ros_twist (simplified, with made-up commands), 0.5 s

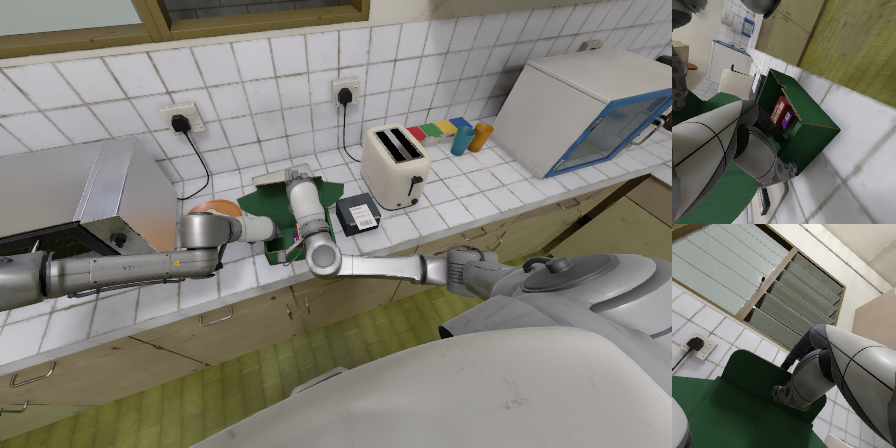R 603 -103 245, 93 -1 -37, 36 -7 93, 15, tips 15 29 134, 16 75 135, 7 47 76, -11 44 69. L 600 -2 62, 49 -9 -87, 18 98 0, 15, tips 15 -29 134, 17 -72 135, 7 -47 76, -11 -44 69. Base. Head -23 53. Camera 125 -29 693, 55 -24 -80, -39 -92 0

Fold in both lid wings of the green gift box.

right_twist: {linear: {x: -0.054, y: -0.049, z: 0.041}, angular: {x: 0.25, y: 0.33, z: -0.07}}
right_gripper: {position: 0.015}
right_thumb: {thumb_x: 0.000, thumb_y: 0.000, thumb_z: 0.000}
right_index: {index_x: 0.000, index_y: 0.000, index_z: 0.000}
right_middle: {middle_x: 0.000, middle_y: 0.000, middle_z: 0.005}
right_ring: {ring_x: 0.000, ring_y: -0.001, ring_z: 0.003}
left_twist: {linear: {x: -0.007, y: 0.011, z: 0.092}, angular: {x: -0.10, y: 0.10, z: 0.19}}
left_gripper: {position: 0.014}
left_thumb: {thumb_x: 0.000, thumb_y: 0.000, thumb_z: 0.000}
left_index: {index_x: 0.000, index_y: 0.000, index_z: 0.000}
left_middle: {middle_x: 0.000, middle_y: 0.000, middle_z: 0.005}
left_ring: {ring_x: 0.000, ring_y: 0.001, ring_z: 0.002}
cmd_vel: {linear: {x: 0.000, y: 0.000}, angular: {z: 0.000}}
head: {pan: 0.00, tilt: 0.00}
